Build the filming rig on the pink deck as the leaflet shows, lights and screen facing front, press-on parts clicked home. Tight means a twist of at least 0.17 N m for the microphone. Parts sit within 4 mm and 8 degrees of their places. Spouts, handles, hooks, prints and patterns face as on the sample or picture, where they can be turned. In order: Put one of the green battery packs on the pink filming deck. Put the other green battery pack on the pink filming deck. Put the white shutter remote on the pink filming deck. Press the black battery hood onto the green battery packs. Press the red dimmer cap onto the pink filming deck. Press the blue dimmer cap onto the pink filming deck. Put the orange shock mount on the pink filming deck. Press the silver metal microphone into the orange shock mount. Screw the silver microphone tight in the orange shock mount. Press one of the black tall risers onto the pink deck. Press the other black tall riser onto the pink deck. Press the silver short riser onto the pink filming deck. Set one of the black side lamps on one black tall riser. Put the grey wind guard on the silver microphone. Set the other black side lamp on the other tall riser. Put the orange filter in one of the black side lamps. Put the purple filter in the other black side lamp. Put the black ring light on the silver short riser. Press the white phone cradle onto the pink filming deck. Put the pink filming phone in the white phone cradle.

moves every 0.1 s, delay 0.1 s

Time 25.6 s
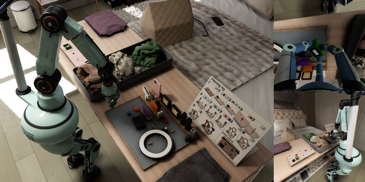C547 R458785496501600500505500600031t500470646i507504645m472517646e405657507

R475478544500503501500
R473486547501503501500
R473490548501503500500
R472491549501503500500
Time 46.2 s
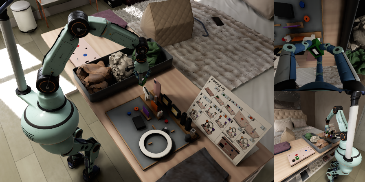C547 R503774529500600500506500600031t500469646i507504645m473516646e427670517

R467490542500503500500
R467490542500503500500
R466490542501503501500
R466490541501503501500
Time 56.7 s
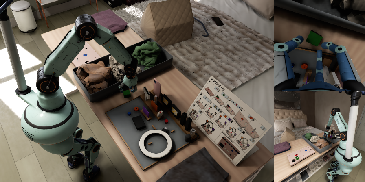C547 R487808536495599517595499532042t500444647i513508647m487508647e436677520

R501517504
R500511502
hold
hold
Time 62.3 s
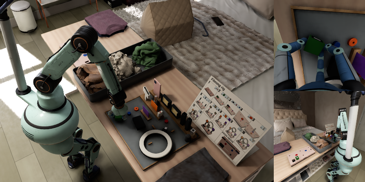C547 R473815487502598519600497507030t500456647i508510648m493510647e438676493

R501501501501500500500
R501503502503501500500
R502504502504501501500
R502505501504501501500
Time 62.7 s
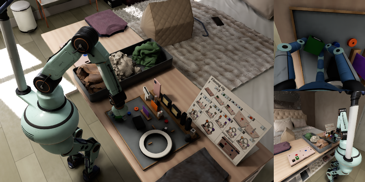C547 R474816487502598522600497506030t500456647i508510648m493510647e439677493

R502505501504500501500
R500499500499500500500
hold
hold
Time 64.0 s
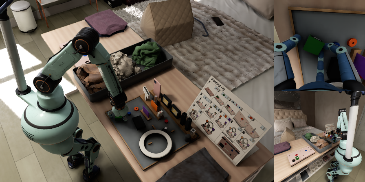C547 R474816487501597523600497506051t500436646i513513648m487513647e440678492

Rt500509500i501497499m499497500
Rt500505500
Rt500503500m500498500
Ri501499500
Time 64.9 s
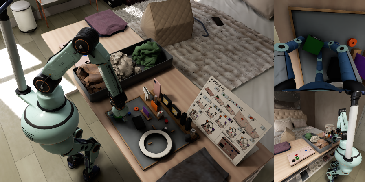C547 R474816487501597523600497506044t500448646i517509647m484510647e440678492

R499501502492500500500
R499500504487500500500
R499500504483500499500
R499500504482500499500
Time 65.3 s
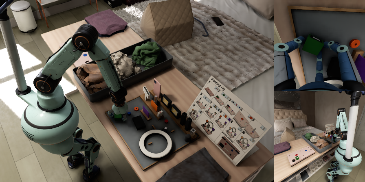C547 R474816488501600509600498506044t500448646i517509647m484510647e439676497

R499500504483500499500
R499500504482501499500
R499501504482501499500
R500501504482501499500
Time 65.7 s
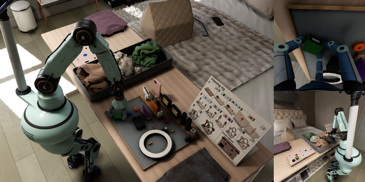C547 R473816489503599483600498506044t500448646i517509647m484510647e437675507

R500501504481501499500
R500500503480500499500
R500500503480500499500
R500501503484501499500
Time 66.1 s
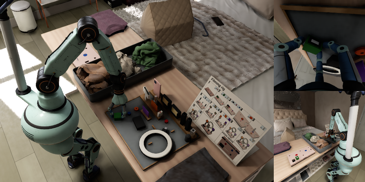C547 R473816490504590456600499506044t500448646i517509647m484510647e439679517

R501501502488501499500
R500501501492500500500i500501501
Ri500502501
Ri501503502
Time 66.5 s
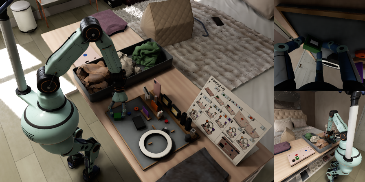C547 R473816491504582443600499506043t500448646i516509646m484510647e441684525

Ri502504502
Ri503504502
Ri504504502
Ri505504502
Ri506504502
Rt500502500i506504501m501499500
Rt500509500i497498500m507496499
Ri495496500
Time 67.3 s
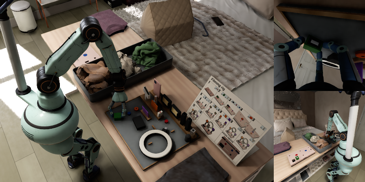C547 R473816490504582443600499506043t500449646i516510646m484509647e441683524

Rt500507500m507496499
Rt500511500i496497500m506494499
Rt500515500i496497500m506493499
Rt500517499m506491498
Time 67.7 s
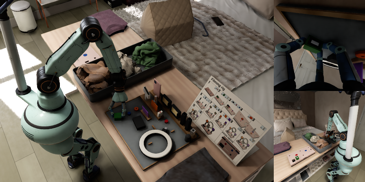C547 R473816490504582443600499506035t500453647i513509648m489509648e441684524

Rt500519497i496496499
Rt500521495m505491496
Rt500521495i496495499
hold
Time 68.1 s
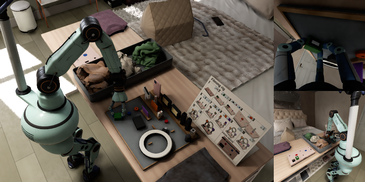C547 R473816490504582443600499506034t500455647i512510649m489510649e441684525

hold
R501498499504500500500t500502499
R501494498508500500500t500503499
R500492498513500501500t500504498
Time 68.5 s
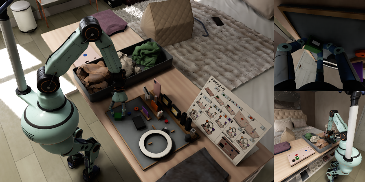C547 R473816490504584446600499506035t500454647i512510650m489509649e440683524

R500491498517500502500t500509498
R500492498519500502500t500514497i497497499m503492497
R501494498519500501500t500519496
R501495497519500501500
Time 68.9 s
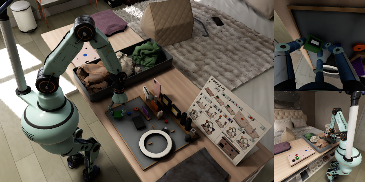C547 R473813490502595468600500506033t500453646i511508649m489508648e436676515

R500496497519500502500
R500496497520499502500
R501497498520499502500t500503501
R501498498520499502500t500504502
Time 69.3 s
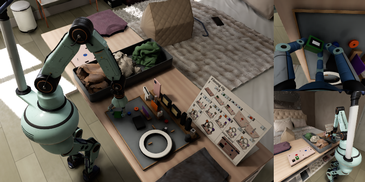C547 R473811489500600496600500506034t500455646i510511650m489510649e434672505

R501499499520499501500t500507503
R501499498520500501500t500512501i497496499
R501500498519500501500t500517499
R501502498519500501500t500517497
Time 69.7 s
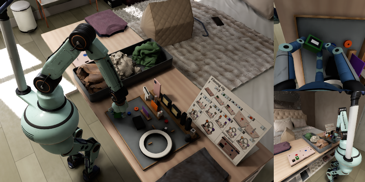C547 R473811489498597525600501506033t500453649i510509650m489508648e436674495

R501503498520499502500
R500504497520499502500
R500504497519500501500
R500504498519500501500
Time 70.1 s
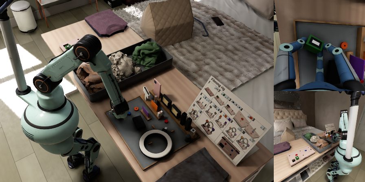C547 R473812489495585552600501508033t500455649i509510650m488509649e442681483

R500504498519500502500
R500504497519500502500
R500504497518500501500
R500504499514500501500
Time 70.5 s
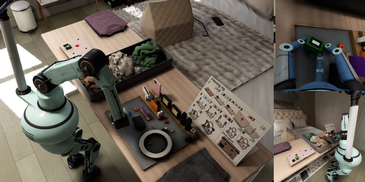C547 R473813489493567574600502508033t500455649i509510650m488509649e448692472

R500503499510500501500
hold
R500500500502500500500
hold
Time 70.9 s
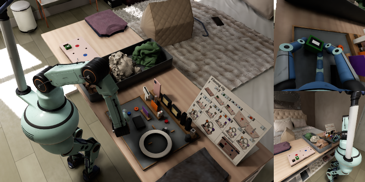C547 R473814489492558581600502508033t500455649i509510650m488509649e451700466

hold
hold
R499501500501500500500
R499503499502500499500
R499505499503500498500
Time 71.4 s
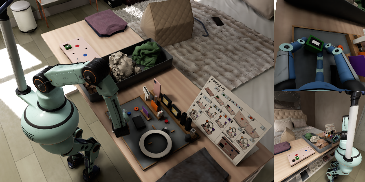C547 R473814489492556582600501508033t500455649i509510650m488509649e451701465

R499505499503500497500
R500499500499500500500
R501498501
Rt500502496
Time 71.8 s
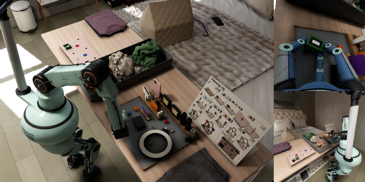C547 R473814489493556583600500508033t500455649i509511650m489510649e452702464

R500500500t500499496
Rt500498496
Rt500505497
Rt500500498i505504501m494505501
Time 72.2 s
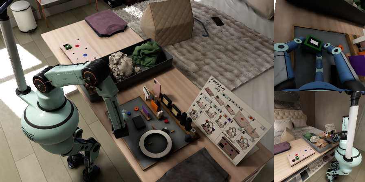C547 R473814489493556583600500508033t500449645i508506649m489505648e452702464

R500500500501500500500i506505500m495505499
Rt500499501i505505500m496505500
Rt500499503i503503500m495504500
Rt500501504i500500501m498501501
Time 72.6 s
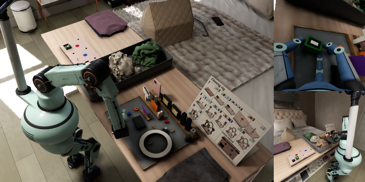C547 R473814489493555583600500508042t500449644i513511649m485510648e452702464

Rt500503504m499499501
Rt500501501i499498500
Rt500500499
Rt500499497i499499500m501499500
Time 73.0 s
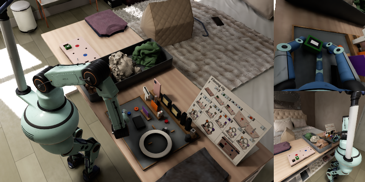C547 R473814489493555583600500508042t500450648i513510650m483510649e452702464

Rt500499498i500500499
Ri502500499m500500499
Rt500499500i505501499m499501498
Rt500499501i505501499
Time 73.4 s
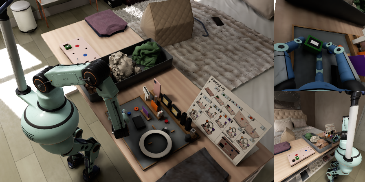C547 R473814489493555583600500508041t500449646i513510649m484509648e452702464

R500500500499500500500i503500499
R500499501495500499500i501499498m499501500
R499498501491500499500
R499498502487500499500i500500499m499500500
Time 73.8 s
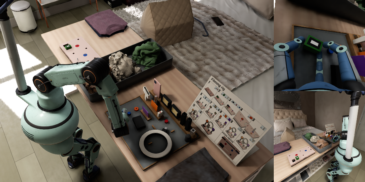C547 R473814489494559580600499508045t500448647i516509647m483510647e451700465

R499497502483500499500
R499497503481501499500
R499497503481501498500
R500497503481500498500
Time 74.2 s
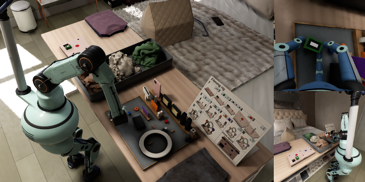C547 R473814489496577563600499507045t500448647i516510647m482510647e447689474

R500497503481500499500
R499498503481501499500
R499498503480501498500
R499498503480500498500
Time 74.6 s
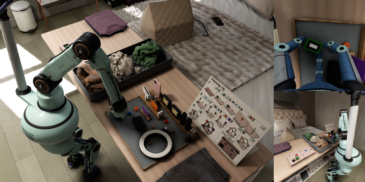C547 R473813490498592539600499507045t500448647i516510647m482510647e441680486

R498498503481500499500
R498498503481500499500
R499498503483501499500
R500499503487501499500
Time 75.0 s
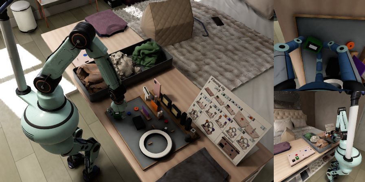C547 R472812490501599512600498507046t500448647i516510647m482510647e436674497

R500499502491500499500
hold
R500500500498500500500
hold
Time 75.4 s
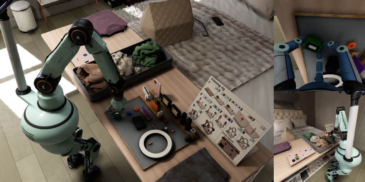C547 R472812491502600501600498507046t500448647i516510647m482510647e434672503

hold
hold
R499500499500498500500
R499500498500496500500
hold
